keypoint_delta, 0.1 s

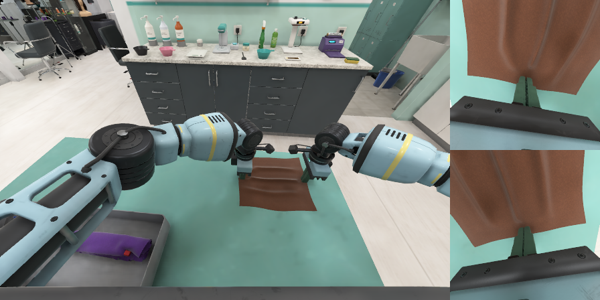R 304 514 348, -1 100 1, 9 0 100, 0. L 68 514 363, 1 100 0, -8 0 -100, 2. Base. Head 0 46. Camera 1348, 0 72 70, 100 0 0

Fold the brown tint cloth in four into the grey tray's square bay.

R501504500500500496501500505 L499505501500500494500500503 B500500500
